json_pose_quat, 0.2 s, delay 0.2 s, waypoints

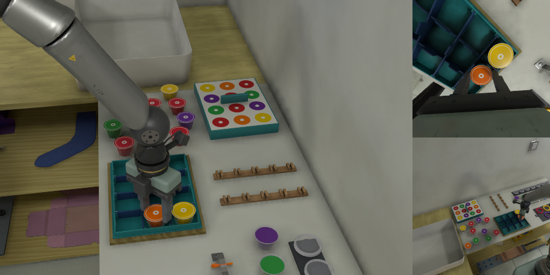R 503 -105 45, 0 0 -100, 71 -71 0, 50. Camera 471 -909 843, 14 79 -60, 99 -17 1
{"arm": {"position": [0.503, -0.105, 0.045], "rotation": [0.002, 0.924, 0.383, 0.000], "gripper": 0.050}}

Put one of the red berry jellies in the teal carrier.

{"arm": {"position": [0.503, -0.105, 0.053], "rotation": [0.000, 0.924, 0.382, 0.000], "gripper": 0.055}}
